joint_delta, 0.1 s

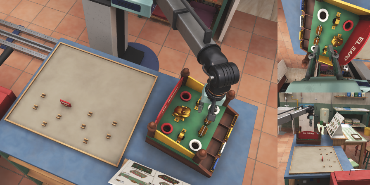R joints 52 103 197 197 0 -103 28, 559 -658 223, 1 0 -100, -98 -18 -1, 26. Torso joints 628. Base. Camera 468 -1203 1147, -16 48 -86, 93 37 4

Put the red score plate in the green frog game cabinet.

R550510485485495487338500 B500500500
